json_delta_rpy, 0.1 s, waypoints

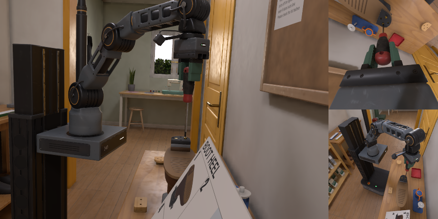R 536 -271 378, 0 -1 -100, -75 66 -1, 31. Base. Camera 637 -1035 390, -21 97 -14, 97 22 5

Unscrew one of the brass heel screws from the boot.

{"arm": {"position": {"x": -0.2, "y": -0.4, "z": -6.3}, "rotation": {"roll": 0.0, "pitch": -0.1, "yaw": 6.6}, "grip": 0.23}, "base": {"forward": 0.1, "left": 0.0, "turn_left": 0.0}}
